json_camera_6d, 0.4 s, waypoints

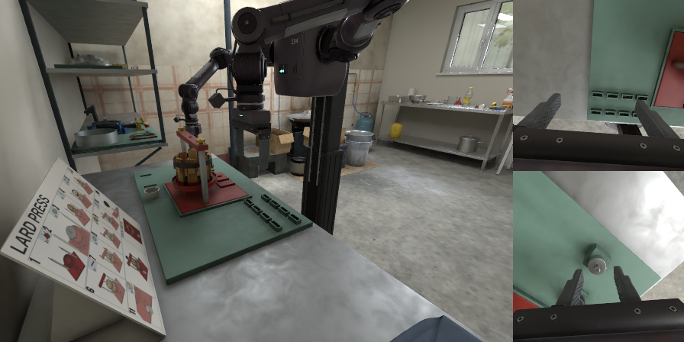R -331 -125 1257, 1 93 36, 24 -35 90, 44. L -14 -35 601, 1 93 36, -51 -31 80, 110. Base. Camera 451, 0 -93 -36
{"right": {"position": [-0.331, -0.125, 1.257], "rotation": [-0.971, -0.081, 0.225, 0.239, -0.353, 0.905], "gripper": 0.044}, "left": {"position": [-0.014, -0.035, 0.601], "rotation": [-0.859, 0.191, -0.475, -0.512, -0.310, 0.801], "gripper": 0.110}, "base": [0.000, 0.000, 0.000]}

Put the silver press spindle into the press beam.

{"right": {"position": [-0.332, -0.089, 1.269], "rotation": [-0.969, -0.089, 0.231, 0.248, -0.352, 0.903], "gripper": 0.004}, "left": {"position": [-0.015, -0.034, 0.601], "rotation": [-0.859, 0.191, -0.475, -0.512, -0.310, 0.801], "gripper": 0.110}, "base": [0.000, 0.000, 0.000]}
